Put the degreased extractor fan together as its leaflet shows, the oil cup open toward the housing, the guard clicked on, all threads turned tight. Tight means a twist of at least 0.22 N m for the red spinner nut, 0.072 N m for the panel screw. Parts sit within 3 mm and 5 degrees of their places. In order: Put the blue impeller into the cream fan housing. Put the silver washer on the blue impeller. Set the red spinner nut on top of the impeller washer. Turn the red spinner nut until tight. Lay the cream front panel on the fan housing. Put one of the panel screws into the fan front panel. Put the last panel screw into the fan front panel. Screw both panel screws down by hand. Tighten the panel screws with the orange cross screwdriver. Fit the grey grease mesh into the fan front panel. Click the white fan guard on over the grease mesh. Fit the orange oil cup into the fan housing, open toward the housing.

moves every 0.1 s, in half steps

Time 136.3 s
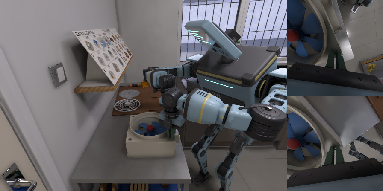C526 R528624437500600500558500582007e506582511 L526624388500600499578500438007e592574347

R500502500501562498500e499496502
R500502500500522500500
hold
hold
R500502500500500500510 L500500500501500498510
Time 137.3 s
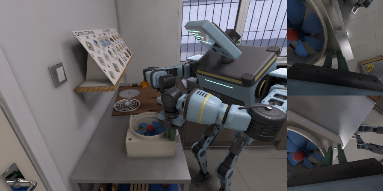C526 R528625437501600500577499564016e506581511 L526624388501600500580499439016e592575347

R500500500500404500500 L500500500500406500500e500492500
R500500500500396500500 L500500500500396500500
R500500500500394500500 L500500500500394500500
R500500500500394500500 L500502500500392500500
R500500500500394500500 L501500498500392500500
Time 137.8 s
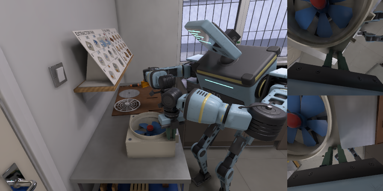C526 R528625437501600500488500599016e506582510 L526624388500600500594500534016e592574347

R500500500500394500500e499496502 L500500500500394500500
R500500500498394499500 L500500500500394500500
R500500500498396499500 L500500500498394499500
R500500500499396502500 L500500500498394499500
R500500500499394502500 L500500500500394500500
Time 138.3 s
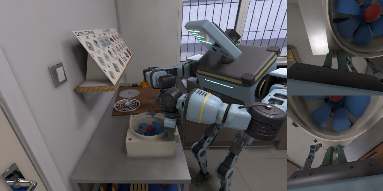C526 R528625437501600500411501545016e506582511 L526624388501600499523501597016e592574347

R500500500500394500500 L500500500500392500500
R500500500500396500500e499494502 L500500500500392500500
R500500500500394500500 L500500500499394502500
R500500500500394500500 L500500500499394502500
R500500500500394500500 L500500500500394500500
